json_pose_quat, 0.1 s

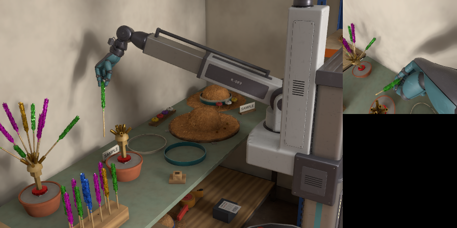R 723 335 1161, -30 42 -85, 95 19 -24, 4, tips 15 38 122, 24 62 123, 6 51 122, -9 30 72, -18 31 65. Base. Camera -449 1475 1696, 54 -74 -40, -82 -57 -5
{"arm": {"position": [0.723, 0.335, 1.161], "rotation": [0.262, -0.634, -0.725, -0.063], "gripper": 0.004, "thumb": [0.015, 0.038, 0.122], "index": [0.024, 0.062, 0.123], "middle": [0.006, 0.051, 0.122], "ring": [-0.009, 0.030, 0.072], "little": [-0.018, 0.031, 0.065]}, "base": [0.000, 0.000, 0.000]}

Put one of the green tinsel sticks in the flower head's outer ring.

{"arm": {"position": [0.759, 0.291, 1.170], "rotation": [0.299, -0.626, -0.718, -0.060], "gripper": 0.001, "thumb": [0.016, 0.041, 0.121], "index": [0.024, 0.059, 0.123], "little": [-0.016, 0.031, 0.065]}}
